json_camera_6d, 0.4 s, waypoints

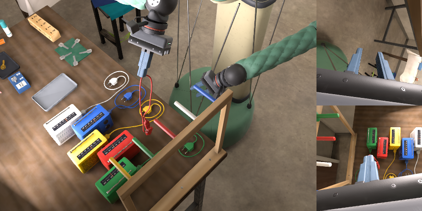R -46 -95 950, -26 88 39, -85 -40 33, 0. L 168 -64 1464, -67 29 68, -62 -71 -32, 32. Camera 1901, -7 -54 -84
{"right": {"position": [-0.046, -0.095, 0.950], "rotation": [-0.451, 0.251, -0.856, -0.855, -0.398, 0.333], "gripper": 0.000}, "left": {"position": [0.168, -0.064, 1.464], "rotation": [-0.394, 0.641, -0.659, -0.624, -0.712, -0.320], "gripper": 0.032}}

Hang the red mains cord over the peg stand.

{"right": {"position": [-0.047, -0.015, 0.869], "rotation": [-0.452, 0.252, -0.856, -0.855, -0.398, 0.334], "gripper": 0.000}, "left": {"position": [0.168, -0.064, 1.463], "rotation": [-0.394, 0.641, -0.659, -0.624, -0.713, -0.320], "gripper": 0.032}}
